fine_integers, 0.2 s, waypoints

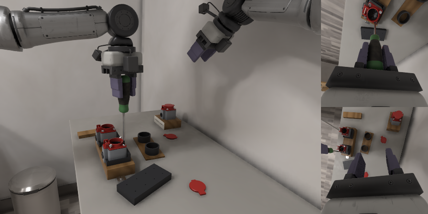R 293 -176 346, 29 60 -74, 91 -42 1, 50. L 111 -12 246, -3 -5 -100, 88 -47 0, 29. Base. Camera -353 -271 372, 91 30 -30, 33 -94 4
29341,-17553,34581,-22129,-14119,-8515,4981,11118,-1178,24641,26735,15965,-770,2876,0,0,0

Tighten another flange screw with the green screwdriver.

29362,-17574,34594,-22128,-14123,-8514,4981,11125,-1106,24441,30202,8146,-858,0,-11,-21,1
